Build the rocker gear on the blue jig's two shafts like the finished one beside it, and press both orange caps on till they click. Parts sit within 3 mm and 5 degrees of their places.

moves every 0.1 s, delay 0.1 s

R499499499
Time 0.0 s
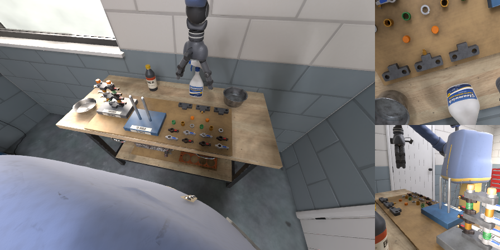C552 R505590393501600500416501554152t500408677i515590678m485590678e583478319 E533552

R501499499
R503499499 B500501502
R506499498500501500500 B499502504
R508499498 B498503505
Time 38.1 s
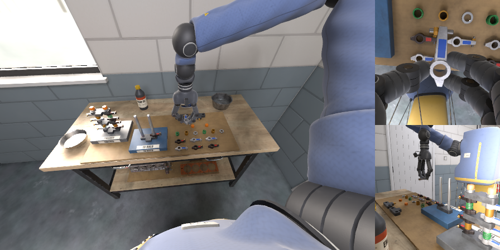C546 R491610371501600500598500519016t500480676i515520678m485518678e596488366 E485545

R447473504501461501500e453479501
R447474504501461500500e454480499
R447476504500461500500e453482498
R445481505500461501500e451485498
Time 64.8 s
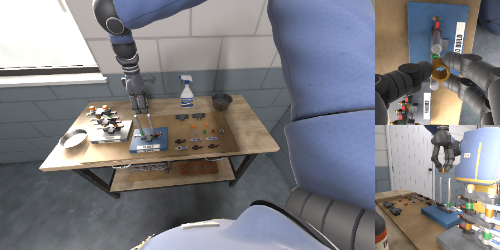C546 R443595373500600500510500400011t500483676i515515677m485517678e548477368 E485545

R506510502
R502510500
R500510499
R499512498
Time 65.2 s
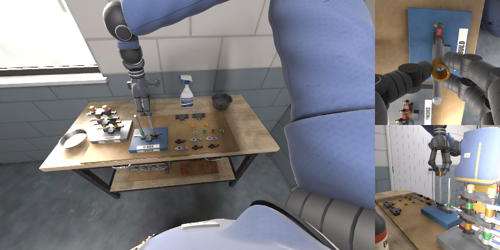C546 R446600375500600500510500400011t500483676i515515677m485517678e550480369 E485545

R499516498
R500520499500500505500
R501524499499500510500e529525513
R503525499499500513500
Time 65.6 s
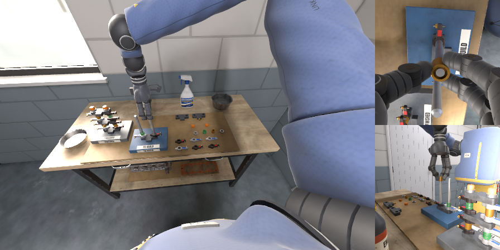C546 R446608375497600500510500400011t500483676i515515677m485517678e552485373 E485545

R502526499499500514500
R502526499499500515500t500514494i500490496m500486494
R501526499499500515500t500516493i500489496m500485494
R501528499499500512500t500514494i500491497m500486494
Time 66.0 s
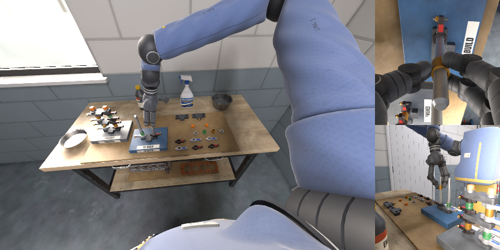C546 R446619375478598498510500401010t500483676i515514677m485517678e568499378 E485545

R500529499499500507500t500516493i500489496m500484493e520531507
R499528499t500519491i500487495m500482492e508523506
R499525499500500502500e503520505
R499519499
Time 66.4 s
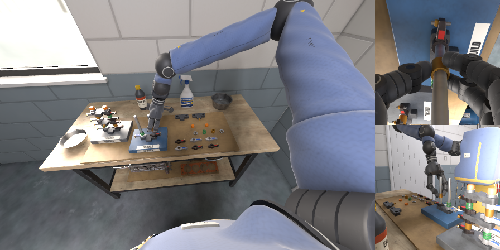C546 R446631374467594497510500401010t500483676i515515677m485517678e576511381 E485545

R500514499t500514494i500490496m500486494
R499508499t500505498i500497499m500495498
Rt500499500i500501500m500501500
Rt500498500i500502500m500502500
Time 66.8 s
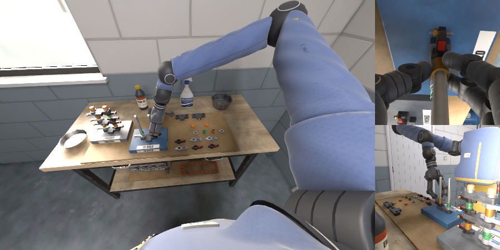C546 R446637375466594496510500401011t500483675i515515676m485518678e576516382 E485545

R499500499t500497500i500503500m500503500
Rt500496500i500504500m500503499
hold
hold
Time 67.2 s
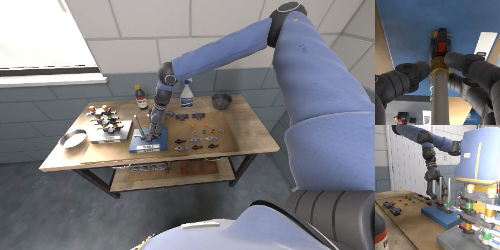C546 R446638374466594497510500401018t500479676i515518677m485521678e577516382 E485545

Ri500502501m500502501
Rt500498500i500503501
hold
Rt500498501i500502501
hold
R499497498
R499491498
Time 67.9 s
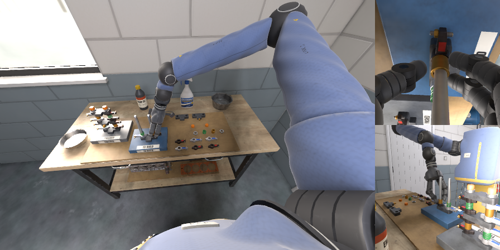C546 R446638374466594497510500401026t500475677i515523678m485524678e577516382 E485545

R502484498
R515480498
R529480499500500499500
R543491499500500495500e531487488
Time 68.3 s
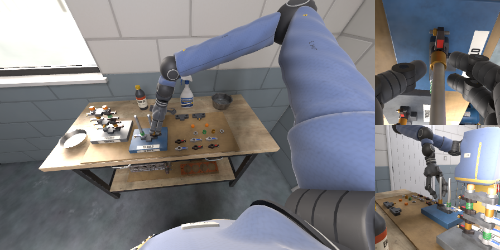C546 R451631374466594497510500400026t500475677i515523678m485524678e581513381 E485545

R549504498501499491500t500498500i500502500m500501500
R545518494502499484500
R539528490502499479500
R530532489502499480500e462494508
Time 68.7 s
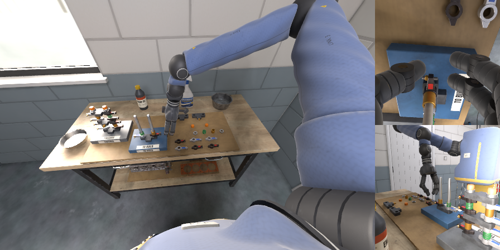C546 R471635373482598499511501401028t500474677i515525678m485524679e588508377 E485545

R524530491501499485500e469499507
R517524494501499491500e481506506
R510517496
R504508498
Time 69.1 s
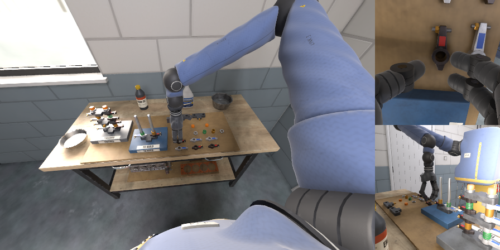C546 R482647371499600500512500401029t500473677i515525678m485525679e577507380 E485545

R500501499500500499500
hold
R498499498
R499500498
